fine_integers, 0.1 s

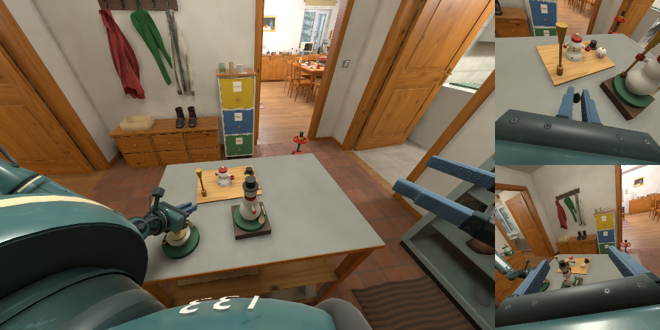R 409 -123 418, 54 84 -7, 84 -55 -2, 110. L 349 387 109, 86 0 -51, 1 -100 0, 15. Base. Camera 106 39 593, 70 35 -62, 45 -89 0
40937,-12347,41838,-16881,-8980,-15624,11000,34933,38668,10950,-27294,-87,-15508,1510,0,0,0

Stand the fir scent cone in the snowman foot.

40929,-12346,41844,-16891,-8985,-15620,11000,29752,38566,11002,-28104,1884,-15444,1289,-3,6,2
